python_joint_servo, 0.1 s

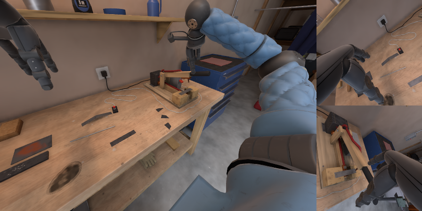R joints 138 73 -99 107 64 -115 61, 460 -517 1137, -15 -20 -97, 66 -75 5, 64, tips 17 -8 123, 29 101 125, 6 44 74, -13 40 67. L joints 117 7 -60 90 69 -116 73, 498 -5 1207, 0 0 -100, -100 0 0, 96, tips 17 13 122, 29 -106 123, 6 -107 125, -18 -107 121. Torso joints 282. Camera 154 -56 1298, 62 -50 -60, -63 -78 0
right.servo_j([2.402, 1.278, -1.726, 1.870, 1.112, -2.015, 1.066])
right.gripper.move(0.064)
right.move_thumb(0.017, -0.008, 0.123)
right.move_index(0.029, 0.101, 0.125)
right.move_middle(0.006, 0.044, 0.074)
right.move_ring(-0.013, 0.040, 0.067)
left.servo_j([2.044, 0.124, -1.046, 1.565, 1.210, -2.026, 1.269])
left.gripper.move(0.096)
left.move_thumb(0.017, 0.013, 0.122)
left.move_index(0.029, -0.106, 0.123)
left.move_middle(0.006, -0.107, 0.125)
left.move_ring(-0.018, -0.107, 0.121)
torso.move(0.282)

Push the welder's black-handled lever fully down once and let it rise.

right.servo_j([2.457, 1.287, -1.837, 1.813, 1.113, -2.021, 1.175])
right.move_thumb(0.016, -0.008, 0.123)
right.move_index(0.028, 0.101, 0.125)
right.move_middle(0.006, 0.044, 0.075)
